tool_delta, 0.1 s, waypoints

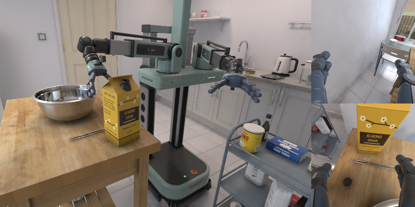R -197 236 742, 49 73 -48, -63 -10 -77, 126, tips 0 -75 145, 12 74 147, -12 74 147. L 278 178 598, -35 23 -91, -93 0 36, 126, tips 0 75 146, 12 -74 146, -12 -74 147. Camera 386, 2 36 93, 100 -5 0

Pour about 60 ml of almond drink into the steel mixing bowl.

R519520492497531511500t500500500i500501500m500499500 L499499500t500501500i500500500m500500500
